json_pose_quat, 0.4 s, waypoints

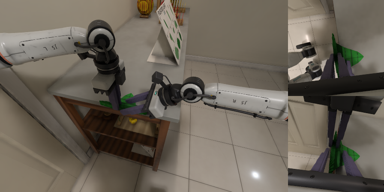R 454 135 17, 9 82 -57, 99 -10 2, 47. L 447 172 28, 0 0 -100, 100 -10 0, 13. Base. Head 10 46. Camera 149 13 406, 69 12 -72, 17 -99 0
{"right": {"position": [0.454, 0.135, 0.017], "rotation": [0.308, -0.653, -0.597, -0.350], "gripper": 0.047}, "left": {"position": [0.447, 0.172, 0.028], "rotation": [0.001, -0.741, -0.672, 0.000], "gripper": 0.013}, "base": [0.000, 0.000, 0.000], "head": [0.170, 0.799]}

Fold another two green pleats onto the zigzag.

{"right": {"position": [0.451, 0.136, 0.013], "rotation": [0.310, -0.655, -0.599, -0.340], "gripper": 0.034}, "left": {"position": [0.448, 0.172, 0.029], "rotation": [0.000, -0.740, -0.672, 0.000], "gripper": 0.023}}
